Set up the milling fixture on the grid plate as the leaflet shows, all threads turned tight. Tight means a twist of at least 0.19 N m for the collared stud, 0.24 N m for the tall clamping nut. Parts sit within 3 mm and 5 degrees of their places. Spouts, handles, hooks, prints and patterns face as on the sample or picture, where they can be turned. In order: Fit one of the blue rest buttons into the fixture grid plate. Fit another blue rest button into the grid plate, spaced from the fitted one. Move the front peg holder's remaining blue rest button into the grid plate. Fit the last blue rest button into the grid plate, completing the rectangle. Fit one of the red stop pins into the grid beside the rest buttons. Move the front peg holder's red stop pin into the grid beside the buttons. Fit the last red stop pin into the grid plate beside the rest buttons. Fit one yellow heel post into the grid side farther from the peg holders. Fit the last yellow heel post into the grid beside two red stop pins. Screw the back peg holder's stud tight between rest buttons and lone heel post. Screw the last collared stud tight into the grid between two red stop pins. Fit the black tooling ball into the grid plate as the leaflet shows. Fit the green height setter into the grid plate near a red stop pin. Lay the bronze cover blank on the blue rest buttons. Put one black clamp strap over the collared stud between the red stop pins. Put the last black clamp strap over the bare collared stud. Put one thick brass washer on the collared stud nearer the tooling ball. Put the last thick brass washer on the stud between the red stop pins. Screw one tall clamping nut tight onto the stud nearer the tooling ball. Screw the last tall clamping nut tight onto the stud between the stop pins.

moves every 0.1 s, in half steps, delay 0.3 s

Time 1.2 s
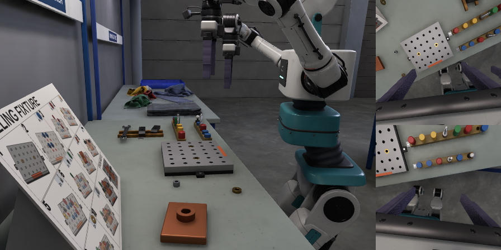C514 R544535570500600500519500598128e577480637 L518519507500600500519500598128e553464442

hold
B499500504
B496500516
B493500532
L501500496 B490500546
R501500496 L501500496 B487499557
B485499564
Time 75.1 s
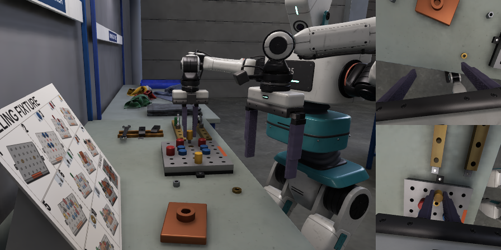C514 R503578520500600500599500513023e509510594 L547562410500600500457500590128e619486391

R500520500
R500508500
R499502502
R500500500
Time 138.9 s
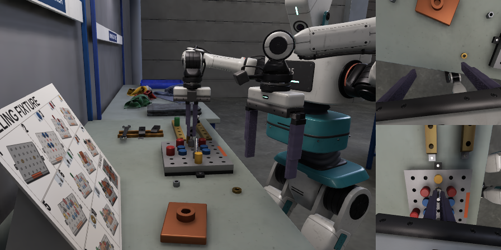C514 R504573509500600500599500486008e507505584 L547562410500600500457500590128e619486391

R499500502500616500500
R499500502500616500500e503488499
R499500502500616500500
R499500502500616500500
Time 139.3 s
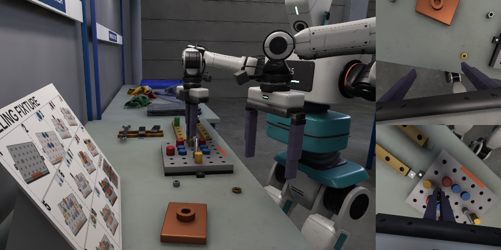C514 R504573509500600500542500409008e507502584 L547562410500600500457500590128e619486391

R499500502500614500500
R500500500500614500500e503484497
R500500500500616500500
R500500500500608500511
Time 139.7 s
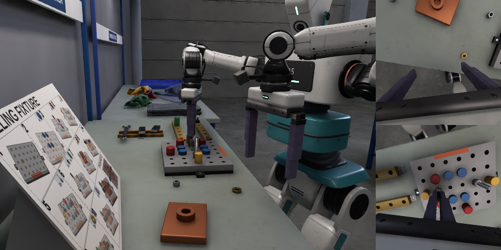C514 R504573509500600500466500406008e508501584 L547562410500600500457500590128e619486391

R499500502500566500500
R499500502500524500500
R500500500
R501500498500490500500
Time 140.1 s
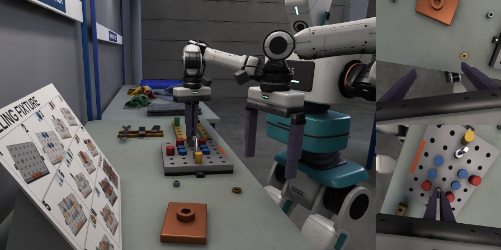C514 R504573509500600500406500465008e508498584 L547562410500600500457500590128e619486391

R500500500500448500500
R500500500500406500500
R500500500500388500500e498506499
R500500500500386500500
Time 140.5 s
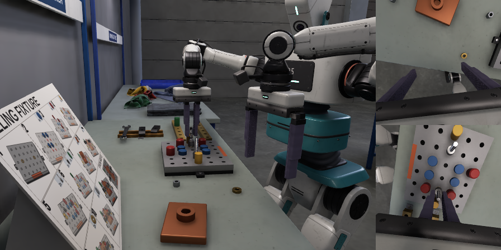C514 R504574509500600500404500472019e508498584 L547562410500600500457500590128e619486391

R500500500500384500500
R500500500500384500500
R500500500500384500500
R500500500500384500500e499506502
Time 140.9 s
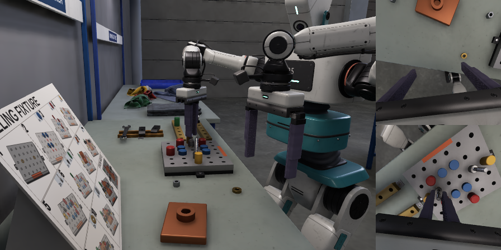C514 R504573509500600500452500412019e508500584 L547562410500600500457500590128e619486391

R500500500500384500500
R500500500500384500500
R500500500500384500500
R500500500500384500500e499504502
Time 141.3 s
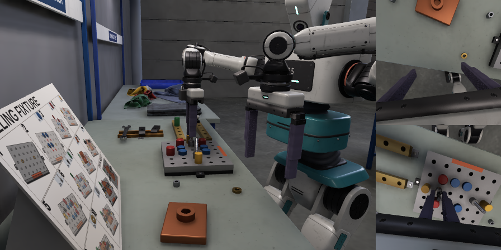C514 R504573509500600500539500408019e507502584 L547562410500600500457500590128e619486391

R500502500500384500500
R500500500500386500500
R500500500500386500500
R500500500500384500500
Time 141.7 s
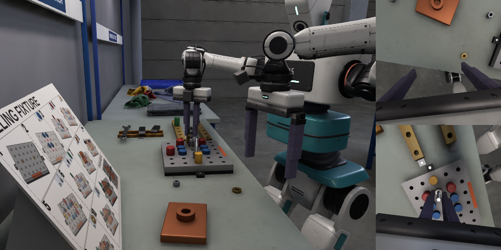C514 R504573509500600500596500472019e507504584 L547562410500600500457500590128e619486391

R500500500500384500500e500502500
R500500500500384500500
R500500500500384500500
R500500500500384500500
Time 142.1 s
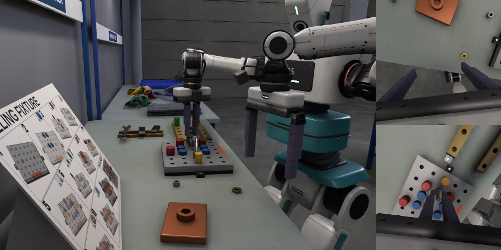C514 R504574509500600500582500557019e507507585 L547562410500600500457500590128e619486391

R500500500502384501500
R500500500502384501500e499502497
R500500500500384500500
R500500500500384500500
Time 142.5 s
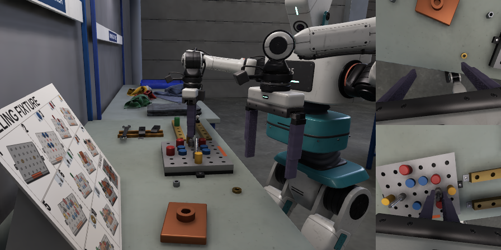C514 R504573509500600499508501600019e507508585 L547562410500600500457500590128e619486391

R500500500500384500500
R500500500500392500481e500500500
R500500500502434501500
R500500500
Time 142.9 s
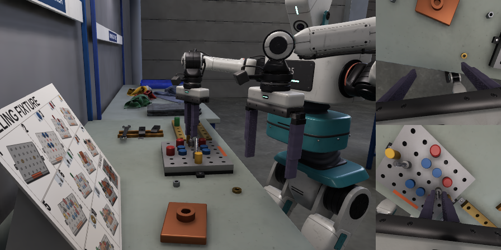C514 R504573509500600500427500569019e506509585 L547562410500600500457500590128e619486391

R500500500500498500500
hold
hold
hold
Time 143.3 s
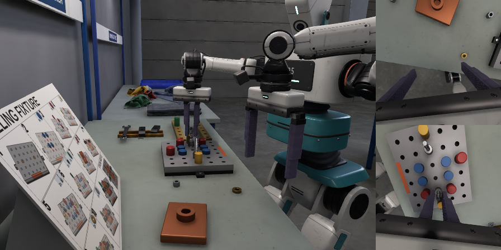C514 R504573509500600500403500524011e506509584 L547562410500600500457500590128e619486391

hold
R500500500500548500500
R500500500500598500500
R500500500500614500500
R498500499500616500500
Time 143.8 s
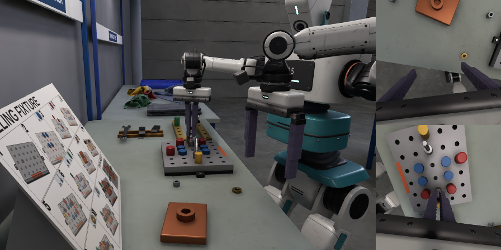C514 R504573509500600500404500529008e506509584 L547562410500600500457500590128e619486391

R498500499500616500500e501492503
R497500501499616502500
R497500501500616500500
R497500501500616500500e502490501
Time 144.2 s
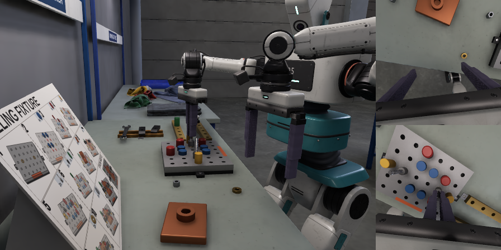C514 R504574509500600500460500592008e506509584 L547562410500600500457500590128e619486391

R497500501500616500500
R497500501500616500500
R499500502502616501500
R499500502502616501500e501490503
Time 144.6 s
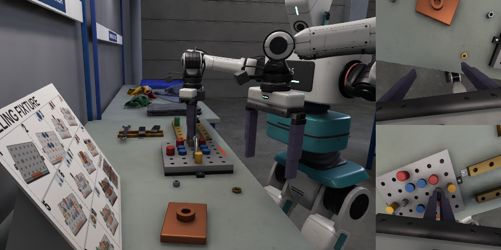C514 R504574509500600500546500589008e507507584 L547562410500600500457500590128e619486391

R499500502500616500500
R499500502502616501500
R499500502502616501500e502486501
R499500502500616500500
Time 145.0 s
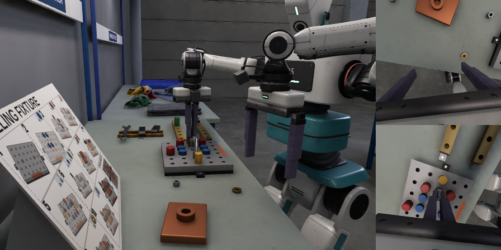C514 R504574509500600499598500520008e507506584 L547562410500600500457500590128e619486391

R499500502502616501500
R499500502500616500500
R499500502500616500500e503488499
R499500502501616498500
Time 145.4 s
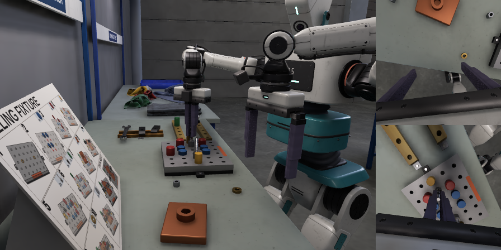C514 R504574509500600500577500436008e507504585 L547562410500600500457500590128e619486391

R499500502500616500500
R499500502500616500500
R500500500501616498500e503486499
R500500500500616500500
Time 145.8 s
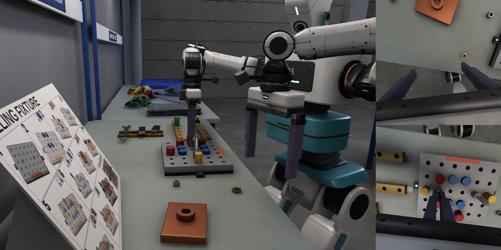C514 R504574509500600500499500400008e508502584 L547562410500600500457500590128e619486391

R500500500500616500500
R500500500500606500510
R500500500500566500500
hold
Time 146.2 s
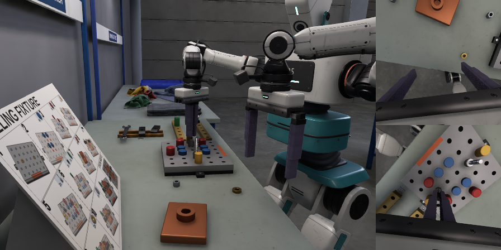C514 R504574509500600500422500438008e508499584 L547562410500600500457500590128e619486391

hold
R500500500500500500500
hold
R500500500500492500500
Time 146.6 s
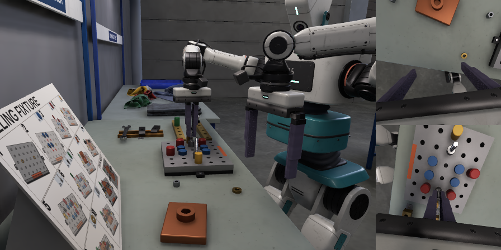C514 R504574509500600500403500474018e508498584 L547562410500600500457500590128e619486391

R500500500500450500500
R500500500500406500500e499504502
R500500500500388500500
R500500500500386500500
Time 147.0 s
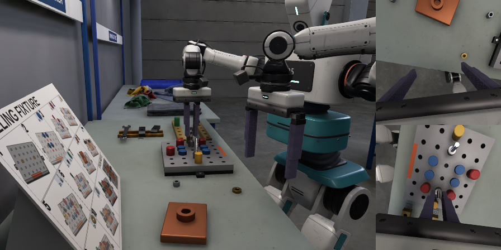C514 R504574509500600500406500467018e508499584 L547562410500600500457500590128e619486391

R500500500500386500500
R500500500500384500500
R500500500500384500500e499506504
R500500500500386500500
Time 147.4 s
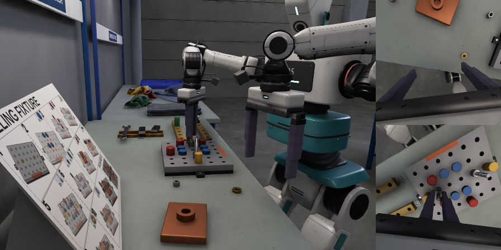C514 R504574509500600500462500407018e508500584 L547562410500600500457500590128e619486391

R500500500500386500500
R500500500500384500500
R500500500500384500500e499506502
R500500500500386500500
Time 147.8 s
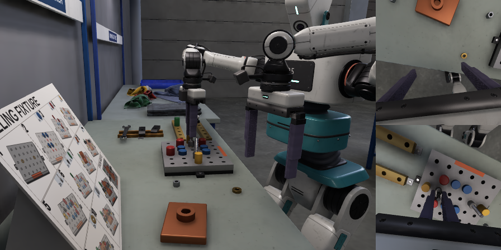C514 R504574509500600500548500412018e507503584 L547562410500600500457500590128e619486391

R500500500500386500500
R500502500500384500500
R500500500500384500500e500500500
R500500500500386500500
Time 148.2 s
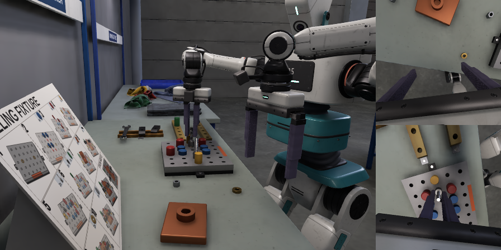C514 R504574509500600500598500481018e507505584 L547562410500600500457500590128e619486391

R500500500500386500500
R500500500500384500500
R500500500500384500500
R500500500502394501481
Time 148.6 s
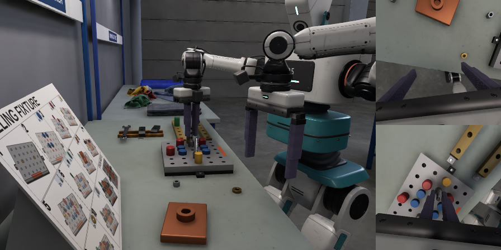C514 R504574509500600500577500564018e507506585 L547562410500600500457500590128e619486391

R500500500500434500500
hold
hold
R499500502502500501500
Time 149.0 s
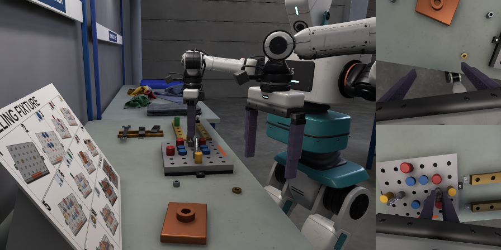C514 R504574509500600500504500600018e507509585 L547562410500600500457500590128e619486391

hold
hold
hold
R499500502500550500500e502488501
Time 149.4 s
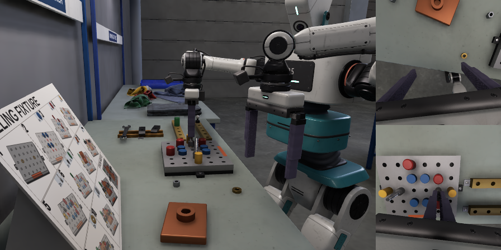C514 R504574509500600500502500600008e507509584 L547562410500600500457500590128e619486391

R499500502500598500500
R500500500500612500500
R500500500500614500500
R500500500500616500500
R500500500500616500500e501492503
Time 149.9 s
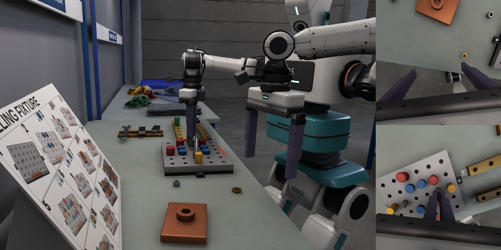C514 R504574509500600500548500588008e507507584 L547562410500600500457500590128e619486391

R500500500500614500500
R500500500500614500500
R500500500500614500500e502488501
R500500500500614500500
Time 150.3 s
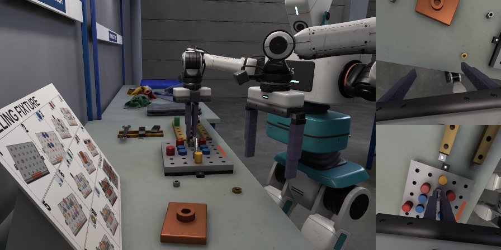C514 R504574509500600500598500519008e507506584 L547562410500600500457500590128e619486391

R500500500500614500500
R499500502500616500500
R499500502500616500500e503488499
R497500501500614500500
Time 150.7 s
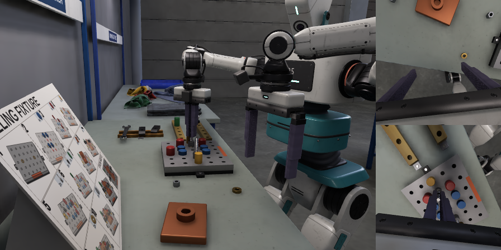C514 R504574509500600500570500429008e507504584 L547562410500600500457500590128e619486391

R497500501500614500500
R497500501500614500500
R499500502500614500500e503486499
R499500502500616500500
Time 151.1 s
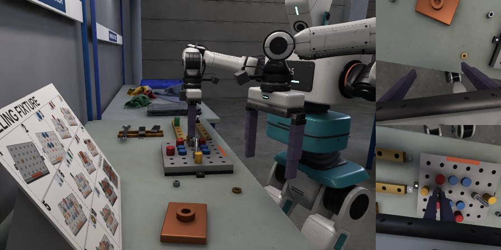C514 R504574509500600500501500400008e508502584 L547562410500600500457500590128e619486391

R499500502500616500500
R500500500500608500500
R500500500500568500500
R500500500500524500500
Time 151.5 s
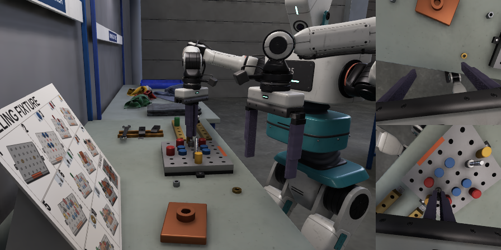C514 R504574509500600500424500436009e508500584 L547562410500600500457500590128e619486391

hold
hold
R500500500500500500518
hold
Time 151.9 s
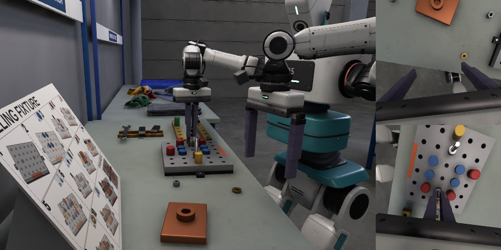C514 R504574509500600500404500471008e508499584 L547562410500600500457500590128e619486391

hold
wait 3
R500500500500492500500
R500500500500454500500
R500500500500412500500e500502500
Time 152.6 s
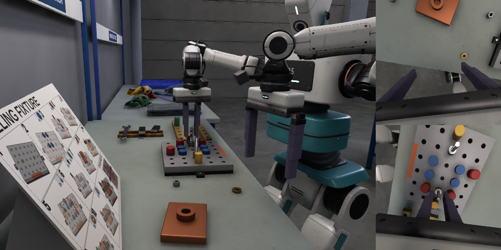C514 R504574509500600500404500471026e508499584 L547562410500600500457500590128e619486391

R500500500500394500500
R501500498500392500500
R500500500500392500500
R499500502500392500500
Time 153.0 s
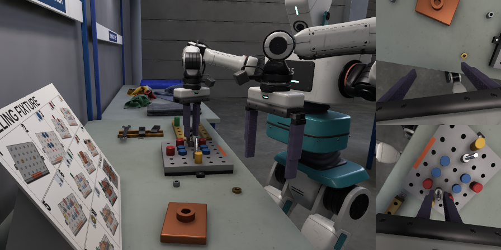C514 R504574509500600500427500432026e508499584 L547562410500600500457500590128e619486391

R500500500500390500500e499504502
R500502500500398500500
R501504498500438500500
R500508500500480500500
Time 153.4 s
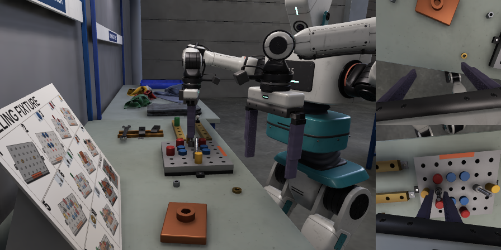C514 R504574509500600500501500400026e508502584 L547562410500600500457500590128e619486391

R500516500
R500524500500500500500
R500526500
R500524500
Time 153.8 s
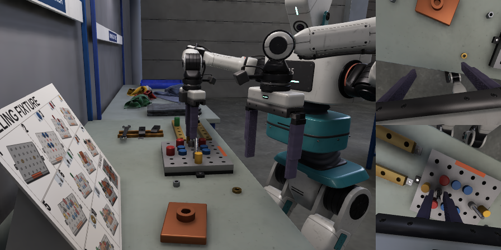C514 R504575509500600500538500408026e507503584 L547562410500600500457500590128e619486391

R500516500
R500508500500500500473
hold
hold
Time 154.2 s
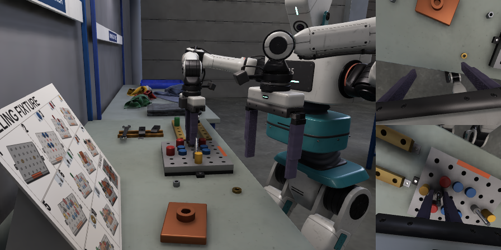C514 R504581509500600500538500408026e507506584 L547562410500600500457500590128e619486391

hold
hold
hold
R499500502500506500500
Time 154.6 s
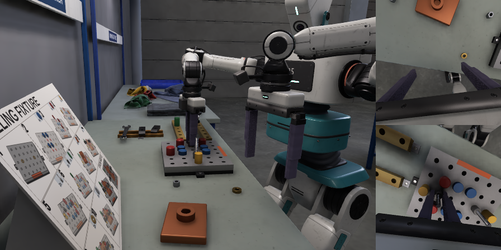C514 R504581509500600500539500408021e507506584 L547562410500600500457500590128e619486391

R499500502500536500500
R499500502500570500500
R499500502500586500500
R497500501500582500500e501490496
R497500501500552500500
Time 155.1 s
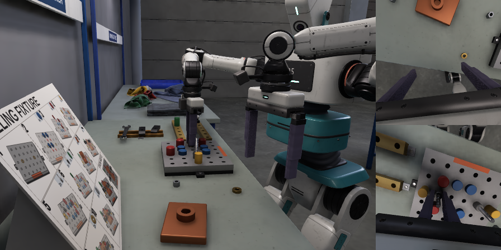C514 R504581509500600500521500402021e507506584 L547562410500600500457500590128e619486391

R499500502502522501500
hold
R500500500500502500500
hold
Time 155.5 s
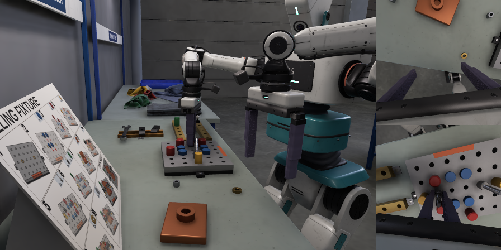C514 R504581509500600500476500403021e507505584 L547562410500600500457500590128e619486391

R500500500500504500500
R500500500500522500500
R500500500500542500500
R500500500500552500500
R500500500500550500500
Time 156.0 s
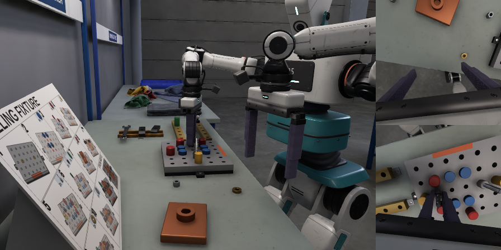C514 R504581509500600500468500405021e507505584 L547562410500600500457500590128e619486391

R500500500500532500500
R500500500500514500500
hold
hold
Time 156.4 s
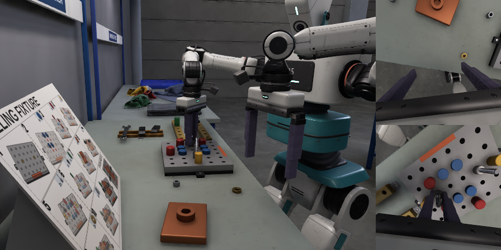C514 R504581509500600500442500419021e507504584 L547562410500600500457500590128e619486391

R500500500500502500510
R500500500500502500506
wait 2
R500500500500500500500
hold
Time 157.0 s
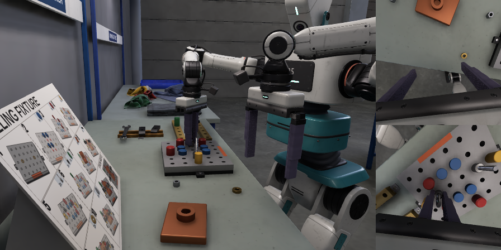C514 R504581509500600500439500420021e507504584 L547562410500600500457500590128e619486391

hold
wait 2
R500482500
R500462500
R500438500
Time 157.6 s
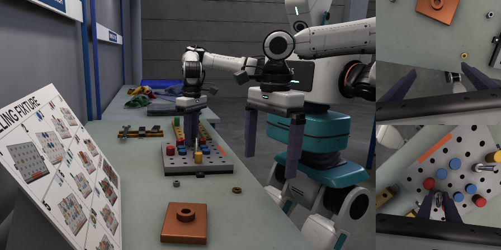C514 R504581509500600500439500421027e507504584 L547562410500600500457500590128e619486391

R500422500
R501422503
R502434507500496500509e509468503
R503456528500480500500e512478525
